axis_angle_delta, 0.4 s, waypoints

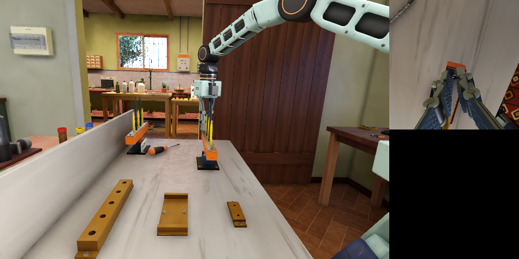R 532 -416 118, 1 0 -100, -77 -64 0, 9. Base. Camera 457 424 293, 14 -97 -22, -99 -15 3

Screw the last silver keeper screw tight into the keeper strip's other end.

position: -0.2 0.1 -1.0; rotation: 0.01 0.00 -1.00 52.4; gripper: 0.6
base: 0.0 0.0 0.0
